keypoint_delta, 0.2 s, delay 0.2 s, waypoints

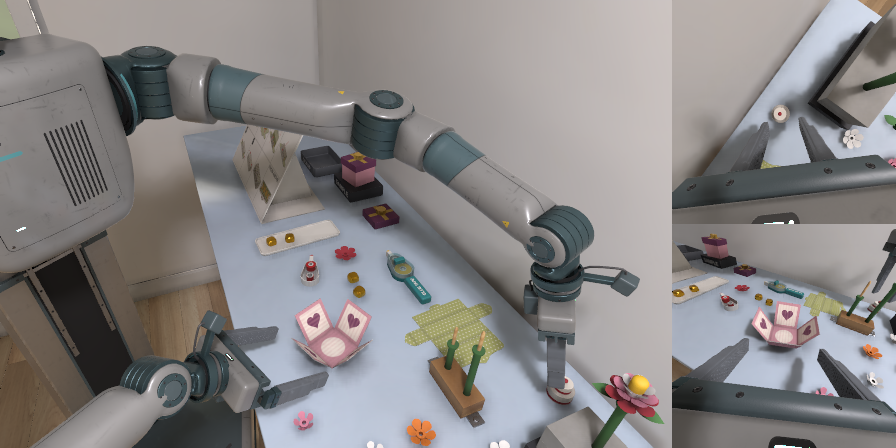R -82 628 481, 61 53 59, 69 0 -72, 128. L 362 610 444, 23 97 -10, -40 0 -92, 55. Base. Camera 688, -1 58 82, 100 1 0

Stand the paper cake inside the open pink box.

R500499500499502499499502499 L517506503519492488523492486 B500500500
